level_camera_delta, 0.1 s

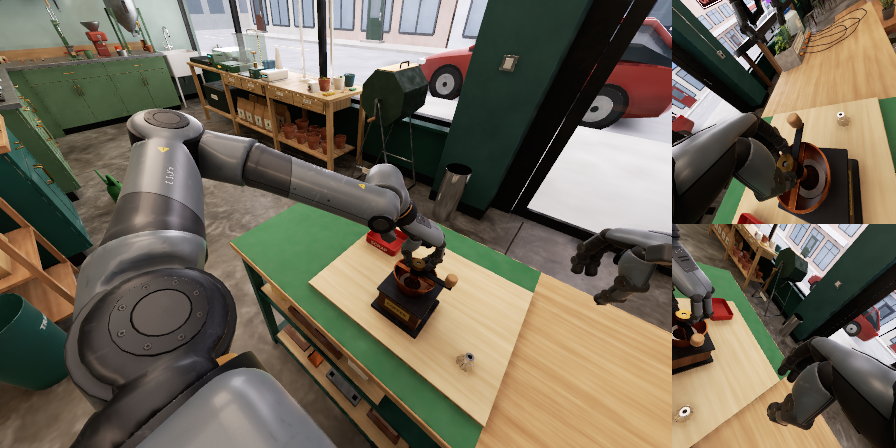R 415 332 241, 1 100 0, 25 0 97, 41, tips 17 18 123, 26 75 125, 6 76 125, -13 40 67. L 194 452 381, 0 100 1, -100 0 4, 20, tips 16 -28 123, 25 -65 125, 6 -64 123, -13 -40 62. Camera 1469, 0 66 75, 100 0 0

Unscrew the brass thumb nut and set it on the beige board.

R500500501500500500501t500500500i500500500m500500500r500501500 L501500500499462500486t503477492i499515495m500509496r500500497
